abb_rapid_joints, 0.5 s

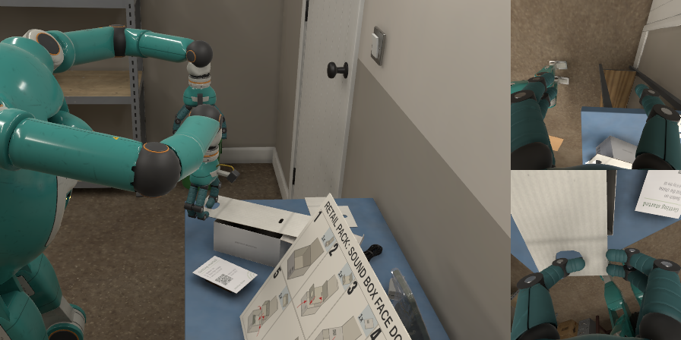R joints 88 38 -74 97 -97 85 14, 446 -36 83, 0 1 -100, -46 -89 -1, 27, tips 0 -23 131, 12 21 130, -12 21 130. L joints 57 75 -41 108 85 -94 -135, 437 331 121, 0 -1 -100, 100 2 0, 118, tips 0 68 146, 12 -67 147, -12 -67 147. Torso joints 471. Base. Camera 420 -1280 834, 10 88 -46, 100 -9 4
T_ROB_R: MoveAbsJ [88.1,37.9,-74.3,97.0,-97.0,85.0,14.4], vmax, fine, tool0;
T_ROB_R: g_MoveTo 27.1;
T_ROB_R: Set_thumb [0.0,-23.1,130.7];
T_ROB_R: Set_index [11.5,20.8,130.1];
T_ROB_R: Set_middle [-11.5,21.3,130.3];
T_ROB_L: MoveAbsJ [57.1,75.0,-40.7,108.1,84.7,-93.9,-135.4], vmax, fine, tool0;
T_ROB_L: g_MoveTo 118.0;
T_ROB_L: Set_thumb [0.0,68.1,145.6];
T_ROB_L: Set_index [11.5,-67.1,146.8];
T_ROB_L: Set_middle [-11.5,-66.8,146.6];
Set_torso [470.5];
Set_base [0.0,0.0,0.0];

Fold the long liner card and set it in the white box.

T_ROB_R: MoveAbsJ [88.2,38.3,-74.1,96.8,-96.7,85.2,15.8], vmax, fine, tool0;
T_ROB_R: g_MoveTo 11.9;
T_ROB_R: Set_thumb [0.0,-12.3,124.3];
T_ROB_R: Set_index [11.5,13.4,126.3];
T_ROB_R: Set_middle [-11.5,12.9,126.2];
T_ROB_L: Set_thumb [0.0,67.8,146.1];
T_ROB_L: Set_index [11.5,-67.1,147.0];
T_ROB_L: Set_middle [-11.5,-66.5,146.8];
